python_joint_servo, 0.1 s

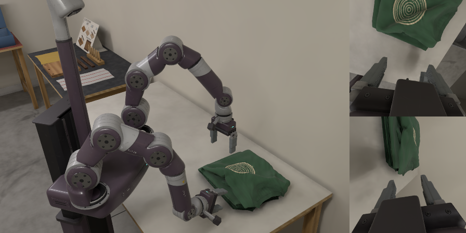R joints -24 37 70 66 -42 -60 -85, 431 119 153, 40 82 -42, 18 38 91, 60. L joints 16 11 29 102 0 38 44, 399 287 299, -1 0 -100, 87 -50 -1, 94. Torso joints 839. Base. Camera 664 -891 1137, -32 80 -50, 94 34 -6
right.servo_j([-0.421, 0.638, 1.222, 1.151, -0.738, -1.042, -1.482])
right.gripper.move(0.060)
left.servo_j([0.281, 0.193, 0.513, 1.780, 0.001, 0.663, 0.766])
left.gripper.move(0.094)
torso.move(0.839)
base.move(0.000, 0.000, 0.000)

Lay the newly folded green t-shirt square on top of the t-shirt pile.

right.servo_j([-0.526, 0.612, 1.249, 1.168, -0.599, -1.035, -1.499])
right.gripper.move(0.057)
left.servo_j([0.283, 0.193, 0.513, 1.781, 0.002, 0.662, 0.765])
